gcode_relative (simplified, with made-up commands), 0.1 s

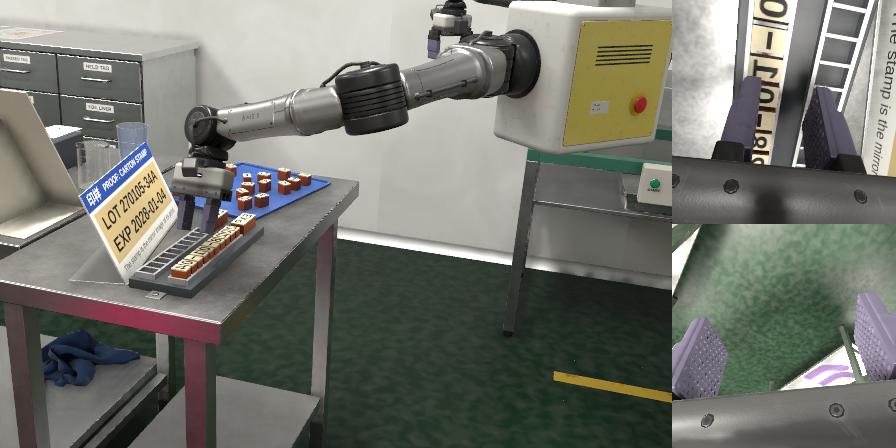R 561 -108 301, 0 0 -100, 0 -100 0, 94. L 129 781 89, -24 28 -93, 75 67 1, 33. Base. Camera -1077 1242 572, 80 -50 -35, -51 -86 5

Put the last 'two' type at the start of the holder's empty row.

T2 G91 G1 X22.5 Y-18.0 Z0.1 A-0.9 B-0.8 C-0.3 S33.2
